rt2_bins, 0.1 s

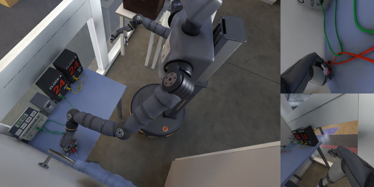R 416 -269 91, 6 81 -58, 100 -7 0, 96, tips 15 -12 123, 21 106 124, 4 106 125, -13 107 122, -28 104 102. L 542 503 13, -46 51 -72, -74 -68 -1, 6, tips 14 -32 125, 15 -63 126, 6 -44 74, -10 -40 66, -21 -39 60. Base. Camera 232 559 1052, -2 -42 -91, -99 -14 9

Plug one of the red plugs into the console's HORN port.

0 128 128 128 128 128 128 0 128 128 128 128 128 128 128 128 128 128 128 128 128 128 128 128 128 128 128 128 128 254 128 125 128 128 130 128 128 128 128 128 128 128 128 128 128 128 128 128
